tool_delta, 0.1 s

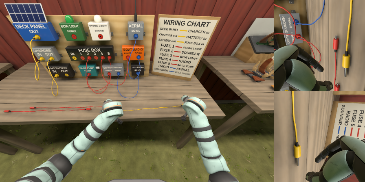R 331 490 391, 67 71 21, -31 0 95, 14, tips 13 21 105, 13 57 105, 6 37 62. L -203 489 353, -70 71 8, -12 -1 -99, 14, tips 12 -21 104, 12 -57 106, 5 -37 63. Base. Head 0 36. Camera 561, 0 70 72, 100 0 0

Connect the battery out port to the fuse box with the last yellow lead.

R512517512507500508501t500500500i500499500m500500500 L516490509489500488501t500500500i500500500m500500500 B500500500 E499499
